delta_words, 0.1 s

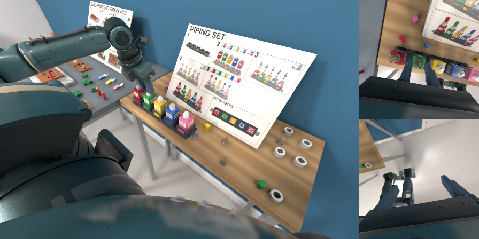R 415 190 -106, 0 100 0, 75 0 -67, 110. L -119 331 486, 19 96 23, 77 0 -64, 31. Base. Camera 432, 0 72 70, 100 0 0

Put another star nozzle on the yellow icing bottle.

R right 0 L right 1 up 14 tipaway 0 B500500500
